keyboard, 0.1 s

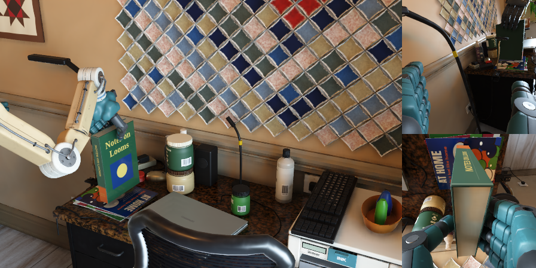R -351 653 1625, 13 92 37, -85 -9 52, 37, tips 0 -36 180, 43 27 183, 14 27 183, -14 27 183, -43 27 183. L -934 722 1928, 100 7 4, 3 21 -98, 156, tips 0 97 180, 43 -93 183, 14 -93 183, -14 -93 183, -43 -93 183. Camera 1716, 0 38 93, 100 1 0

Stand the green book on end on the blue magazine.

R> a3 w1 x15
